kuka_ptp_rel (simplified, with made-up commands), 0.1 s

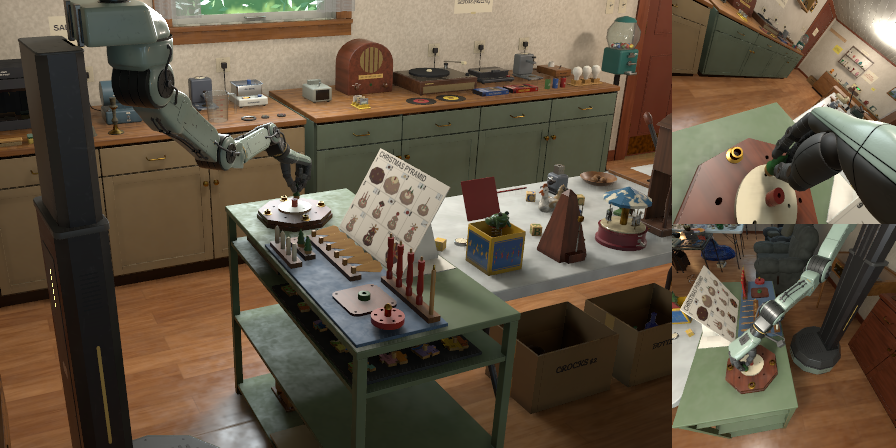R joints -39 46 44 -21 -52 32, 722 473 901, 9 2 -100, 96 26 9, 0, tips 19 46 148, 33 69 151, 8 59 148, -14 52 67. Torso joints 700. Base. Camera -416 -1707 1772, 47 79 -38, 86 -51 1

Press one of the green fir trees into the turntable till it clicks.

PTP_REL {A1 -0.02, A2 0.04, A3 -0.09, A4 -0.04, A5 0.03, A6 0.05}
